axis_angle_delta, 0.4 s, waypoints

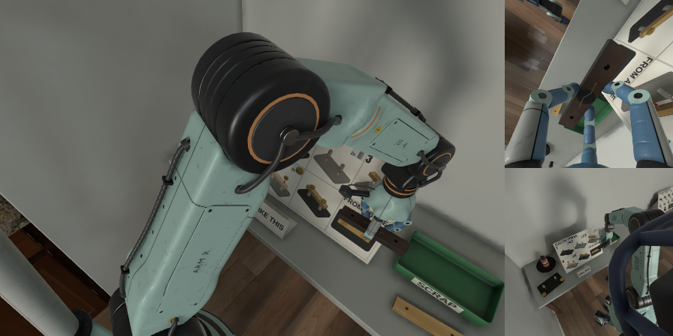R 362 -284 198, 0 0 -100, 97 -24 0, 40, tips 0 -24 148, 25 16 148, -25 16 147. Base. Camera -71 -189 811, 59 29 -76, 43 -90 -1

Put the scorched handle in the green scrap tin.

position: 3.9 -14.7 -1.2; rotation: -0.36 -0.01 -0.93 1.9; gripper: 2.5; thumb: 0.0 1.7 -0.7; index: -0.5 -1.1 -0.3; middle: 0.6 -1.1 -0.3
base: 0.0 0.0 0.0
